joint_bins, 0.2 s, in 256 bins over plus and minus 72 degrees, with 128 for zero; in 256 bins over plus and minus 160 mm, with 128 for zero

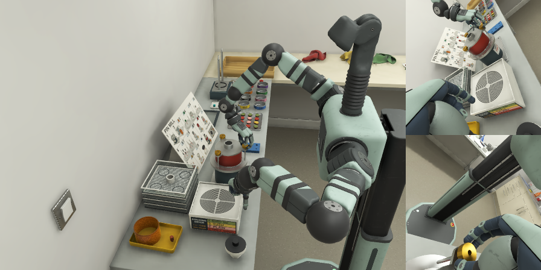R joints 127 18 6 95 2 -66 -156, 413 -233 214, 0 0 -100, -86 52 0, 23, tips 13 22 104, 20 56 105, 5 58 106, -9 34 55. L joints 132 72 56 132 48 -13 -85, 389 198 294, 0 0 -100, -49 87 0, 41, tips 13 -2 104, 12 -76 106, 5 -37 63, -8 -34 56. Torso joints 817. Base. Camera 303 1048 1118, 19 -81 -55, -98 -20 -5

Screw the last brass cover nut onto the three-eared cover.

129 133 130 129 129 131 135 62 128 129 128 128 128 128 128 128 128 128 128 128 128 128 128 128 128 128 128 130 128 128 128 128 128 128 128 128 128 128 128 128 128 128 128 128
